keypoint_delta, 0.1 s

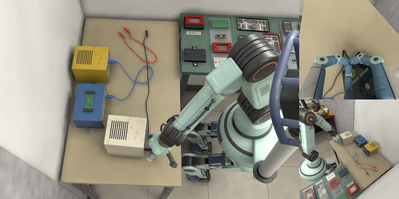R 45 1155 310, -26 97 0, -97 -26 3, 3, tips 0 -8 132, 9 4 133, -9 3 133. Base. Camera 1995, 2 91 42, 100 -3 0

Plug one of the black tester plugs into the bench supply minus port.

R499500500519505499481495500t500489501i509506499m492507499 B500500500
